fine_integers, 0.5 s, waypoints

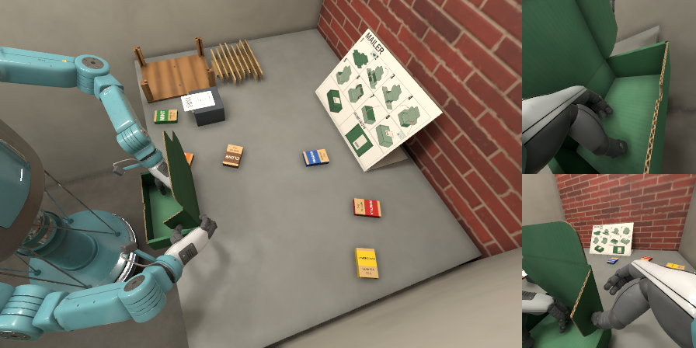R 638 -149 925, -13 72 -68, 96 26 10, 47, tips 16 14 124, 21 75 125, 4 76 125. L 554 -1 798, -8 -15 -99, -87 49 -1, 57, tips 15 -10 125, 21 -82 125, 5 -82 124. Base. Camera 757 -407 1617, 10 49 -87, 99 -11 5
63757,-14911,92526,-14363,-19782,-7460,4687,1576,1373,12427,2131,7542,12538,427,7578,12515,55415,-135,79785,15114,-25860,1410,5669,1517,-1038,12457,2101,-8166,12536,462,-8247,12377,0,0,0

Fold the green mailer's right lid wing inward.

63160,-11328,92285,-14375,-19776,-7476,3222,1488,2290,12415,2128,6966,12536,430,6947,12513,55105,85,78580,15092,-25797,1301,4042,1523,-1468,12450,2097,-8010,12537,462,-8047,12480,-7,3,3
